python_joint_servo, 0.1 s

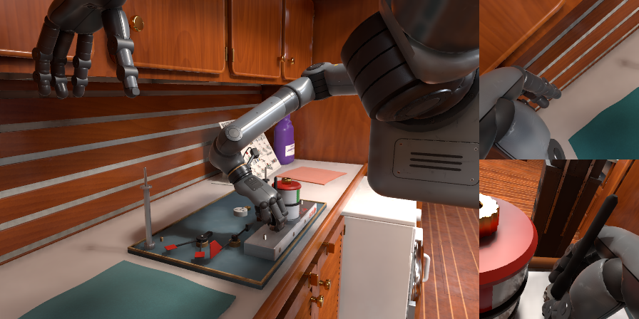R joints 81 48 -96 102 127 -82 -91, 384 -123 63, -17 -27 -95, -91 42 4, 20, tips 17 29 123, 25 65 124, 6 66 124, -13 41 58. L joints 60 139 -39 141 114 -53 35, 429 334 397, 0 0 -100, -100 0 0, 96, tips 17 13 122, 29 -106 123, 6 -107 125, -18 -107 121. Torso joints 765. Base. Camera 47 630 390, 49 -85 -20, -87 -50 -1
right.servo_j([1.410, 0.845, -1.669, 1.787, 2.218, -1.436, -1.587])
right.gripper.move(0.020)
right.move_thumb(0.017, 0.029, 0.123)
right.move_index(0.025, 0.065, 0.124)
right.move_middle(0.006, 0.066, 0.124)
right.move_ring(-0.013, 0.041, 0.058)
left.servo_j([1.052, 2.422, -0.678, 2.468, 1.991, -0.920, 0.609])
left.gripper.move(0.096)
left.move_thumb(0.017, 0.013, 0.122)
left.move_index(0.029, -0.106, 0.123)
left.move_middle(0.006, -0.107, 0.125)
left.move_ring(-0.018, -0.107, 0.121)
torso.move(0.765)
base.move(0.000, 0.000, 0.000)

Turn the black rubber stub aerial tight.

right.servo_j([1.378, 1.025, -1.664, 1.863, 2.311, -1.183, -1.340])
right.gripper.move(0.018)
right.move_thumb(0.017, 0.030, 0.123)
right.move_index(0.025, 0.064, 0.124)
right.move_middle(0.006, 0.065, 0.125)
right.move_ring(-0.013, 0.041, 0.060)
left.servo_j([1.054, 2.420, -0.675, 2.462, 1.996, -0.927, 0.605])
torso.move(0.763)
